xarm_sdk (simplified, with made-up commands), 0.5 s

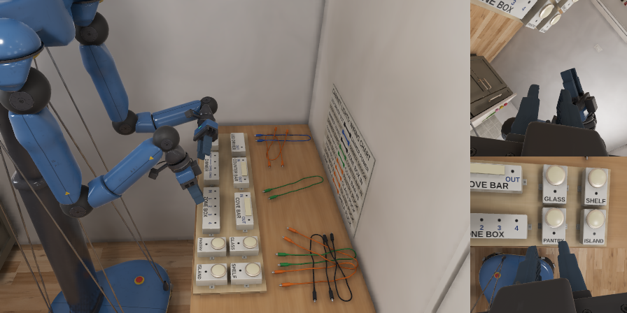R 453 -114 229, 36 -4 -93, 30 -94 15, 25. L 442 113 227, 3 -94 -34, 61 -25 75, 25. Base. Camera 618 -1010 1059, -5 80 -60, 100 6 1
right.set_servo_cartesian([452.6, -113.9, 228.9, 170.6, -19.3, 20.6])
right.set_gripper_position(226)
left.set_servo_cartesian([441.5, 112.8, 227.4, 114.3, 34.5, 16.0])
left.set_gripper_position(224)
base.move(0.0, 0.0, 0.0)

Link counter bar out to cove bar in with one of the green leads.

right.set_servo_cartesian([452.8, -113.3, 228.9, 170.6, -19.3, 20.6])
left.set_servo_cartesian([441.6, 113.3, 227.3, 114.3, 34.5, 16.0])
base.move(86.5, 61.2, 2.2)
